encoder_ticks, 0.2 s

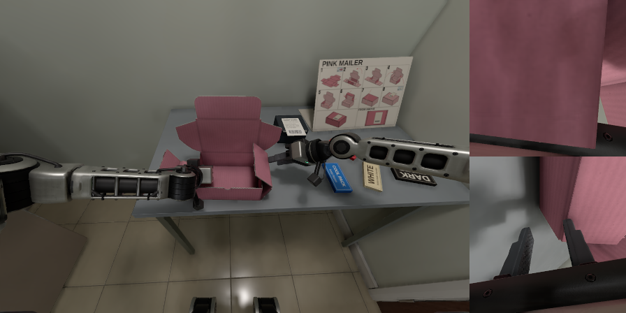R joints 71 56 -98 101 98 -25 22, 481 -142 80, 34 64 -69, -25 77 59, 38. L joints 62 38 -102 111 6 -73 98, 478 124 43, 75 0 -66, -1 100 0, 3. Torso joints 464. Base. Head 0 49. Camera 116 0 514, 66 0 -75, 0 -100 0
2854,2691,928,3194,3169,1765,2301,38,2749,2477,890,3316,2119,1223,3158,3,464,0,0,2048,2049,2601

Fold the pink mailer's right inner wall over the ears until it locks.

2903,2652,884,3213,3073,1772,2437,42,2734,2471,880,3303,2082,1230,3175,0,462,0,0,2048,2048,2601
